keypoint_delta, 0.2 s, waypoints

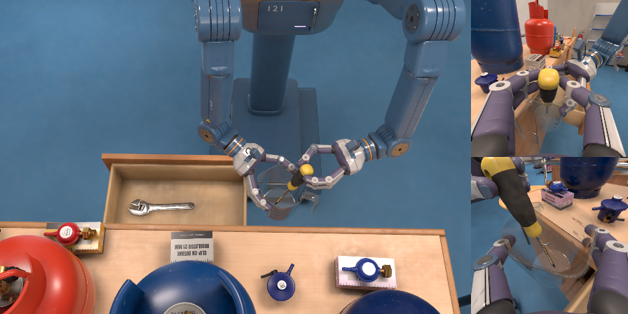R 119 1109 437, 73 34 -59, -63 0 -78, 109, tips 0 -64 147, 12 63 147, -12 62 147. L 179 1037 454, -94 12 -32, -32 2 95, 28, tips 0 23 145, 12 -20 146, -12 -25 147. Camera 1376, 0 90 43, 100 0 0

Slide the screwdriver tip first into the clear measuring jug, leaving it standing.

R495497503490501483504501510t500516502i500488502m500486502 L521491508485500541513498458t500523500i500476500m500478500
